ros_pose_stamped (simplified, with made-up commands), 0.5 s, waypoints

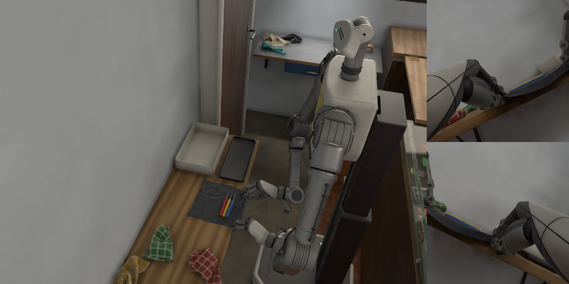R 360 54 11, 82 21 -53, 54 0 84, 0, tips 17 43 135, 25 54 136, 6 53 136, -11 52 132. L 356 228 11, 82 -20 -53, -54 0 -84, 0, tips 17 -45 135, 27 -56 136, 6 -54 136, -12 -52 131. Base. Camera 178 1222 1371, 21 -72 -66, -96 -29 1
right_pose: {position: {x: 0.3604, y: 0.0543, z: 0.0113}, orientation: {x: 0.582, y: 0.654, z: 0.399, w: 0.272}}
right_gripper: {position: 0.0000}
right_thumb: {thumb_x: 0.0173, thumb_y: 0.0435, thumb_z: 0.1347}
right_index: {index_x: 0.0245, index_y: 0.0543, index_z: 0.1356}
right_middle: {middle_x: 0.0057, middle_y: 0.0535, middle_z: 0.1362}
right_ring: {ring_x: -0.0112, ring_y: 0.0521, ring_z: 0.1316}
left_pose: {position: {x: 0.3563, y: 0.2281, z: 0.0110}, orientation: {x: -0.583, y: 0.652, z: -0.400, w: 0.274}}
left_gripper: {position: 0.0000}
left_thumb: {thumb_x: 0.0174, thumb_y: -0.0446, thumb_z: 0.1355}
left_index: {index_x: 0.0266, index_y: -0.0556, index_z: 0.1361}
left_middle: {middle_x: 0.0064, middle_y: -0.0538, middle_z: 0.1360}
left_ring: {ring_x: -0.0117, ring_y: -0.0517, ring_z: 0.1311}
base: {forward: 0.0000, left: 0.0000, turn_left: 0.000}

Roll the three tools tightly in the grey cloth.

right_pose: {position: {x: 0.3673, y: 0.0530, z: 0.0284}, orientation: {x: 0.626, y: 0.682, z: 0.326, w: 0.192}}
right_gripper: {position: 0.0003}
right_thumb: {thumb_x: 0.0200, thumb_y: 0.0658, thumb_z: 0.1252}
right_index: {index_x: 0.0214, index_y: 0.0404, index_z: 0.1295}
right_middle: {middle_x: 0.0057, middle_y: 0.0457, middle_z: 0.1323}
right_ring: {ring_x: -0.0112, ring_y: 0.0515, ring_z: 0.1313}
left_pose: {position: {x: 0.3655, y: 0.2304, z: 0.0317}, orientation: {x: -0.629, y: 0.677, z: -0.330, w: 0.192}}
left_thumb: {thumb_x: 0.0194, thumb_y: -0.0602, thumb_z: 0.1305}
left_index: {index_x: 0.0234, index_y: -0.0453, index_z: 0.1321}
left_middle: {middle_x: 0.0063, middle_y: -0.0486, middle_z: 0.1339}
left_ring: {ring_x: -0.0117, ring_y: -0.0500, ring_z: 0.1302}
